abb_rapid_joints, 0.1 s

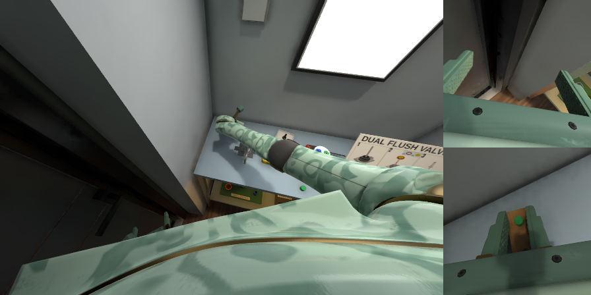R joints 44 2 -51 40 2 -74 -67, 616 -219 61, 58 -49 -65, -65 -76 0, 24. L joints -43 19 -23 113 -52 -48 -83, 211 242 24, 76 20 -61, 25 -97 -1, 110. Torso joints 497. Base. Camera 93 -15 671, 53 -11 -84, -21 -98 0
T_ROB_R: MoveAbsJ [43.9,2.3,-50.7,39.9,1.8,-74.4,-67.3], vmax, fine, tool0;
T_ROB_R: g_MoveTo 23.7;
T_ROB_L: MoveAbsJ [-43.1,18.7,-23.4,113.2,-51.6,-48.0,-83.1], vmax, fine, tool0;
T_ROB_L: g_MoveTo 110.0;
Set_torso [496.7];
Set_base [0.0,0.0,0.0];

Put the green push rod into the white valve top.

T_ROB_R: MoveAbsJ [44.4,1.8,-51.2,37.8,1.5,-72.8,-67.2], vmax, fine, tool0;
